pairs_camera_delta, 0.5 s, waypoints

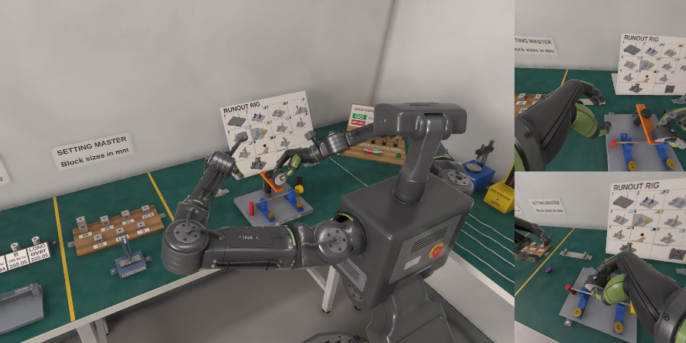R 81 12 1259, -58 80 14, -48 -48 74, 15, tips 15 31 125, 24 60 126, 6 61 125, -10 43 56, -22 42 51. L -75 0 1191, 44 38 81, 69 43 -58, 43, tips 15 -18 124, 24 -75 125, 6 -76 125, -10 -40 66, -21 -39 59. Base. Camera 882, 2 -82 -57

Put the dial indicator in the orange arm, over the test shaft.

R: position x=+0 y=+7 z=+5 rotation rx=+0.0 ry=-0.1 rz=+0.1 grip=-15 thumb thumb_x=+3 thumb_y=+22 thumb_z=-7 index index_x=-2 index_y=-12 index_z=-4 middle middle_x=+0 middle_y=-9 middle_z=-4 ring ring_x=+0 ring_y=-1 ring_z=+0 little little_x=+0 little_y=+0 little_z=+0 | L: position x=+0 y=+0 z=+0 rotation rx=-0.1 ry=+0.0 rz=+0.0 grip=+1 thumb thumb_x=+1 thumb_y=+0 thumb_z=+0 index index_x=+0 index_y=-1 index_z=+0 middle middle_x=-1 middle_y=+0 middle_z=+0 ring ring_x=+0 ring_y=+0 ring_z=+0 little little_x=+0 little_y=+0 little_z=+0 | base forward=+0 left=+0 turn_left=+0.0
